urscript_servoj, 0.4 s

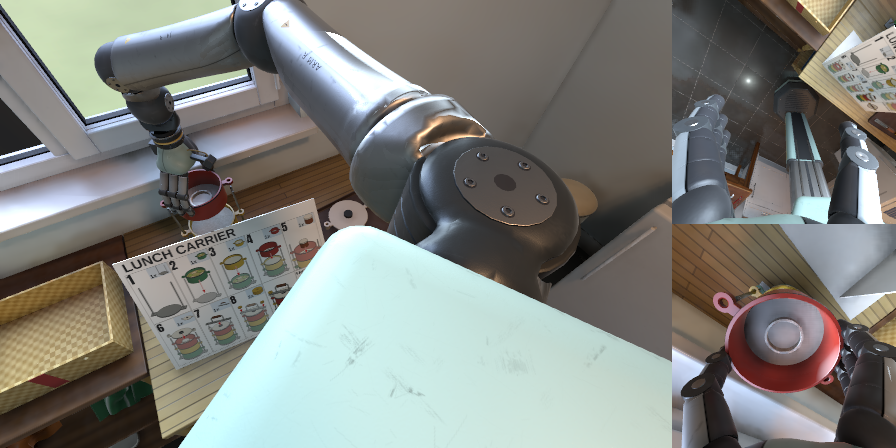R joints 95 34 -118 61 -70 16 15, 646 -347 1017, -1 0 -100, -24 97 1, 116, tips 0 -67 145, 23 63 147, 0 67 147, -23 62 147. L joints 149 32 -124 115 -72 44 -105, 453 177 1317, 0 0 -100, 0 -100 0, 126, tips 0 76 145, 23 -74 147, 0 -74 147, -23 -74 147. Torso joints 881. Base. Head -60 54. Camera 93 -64 1598, 29 -51 -81, -87 -50 0
servoj([1.6651, 0.5879, -2.0556, 1.0571, -1.2284, 0.2820, 0.2551]) # right
rq_move(21) # right
set_thumb([0.000, -0.067, 0.145]) # right
set_index([0.023, 0.063, 0.147]) # right
set_middle([0.000, 0.067, 0.147]) # right
set_ring([-0.023, 0.062, 0.147]) # right
servoj([2.5924, 0.5643, -2.1619, 2.0079, -1.2539, 0.7600, -1.8323]) # left
rq_move(0) # left
set_thumb([0.000, 0.076, 0.145]) # left
set_index([0.023, -0.074, 0.147]) # left
set_middle([0.000, -0.074, 0.147]) # left
set_ring([-0.023, -0.074, 0.147]) # left
set_torso([0.881])
set_base([0.000, 0.000, 0.0000])
set_head([-1.0458, 0.9441])

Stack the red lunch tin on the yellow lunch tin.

servoj([1.6242, 0.5819, -2.0549, 1.0372, -1.1944, 0.2683, 0.2520]) # right
rq_move(51) # right
set_thumb([0.000, -0.034, 0.147]) # right
set_index([0.023, 0.041, 0.149]) # right
set_middle([0.000, 0.048, 0.150]) # right
set_ring([-0.023, 0.041, 0.149]) # right
servoj([2.5929, 0.5648, -2.1614, 2.0093, -1.2539, 0.7600, -1.8312]) # left
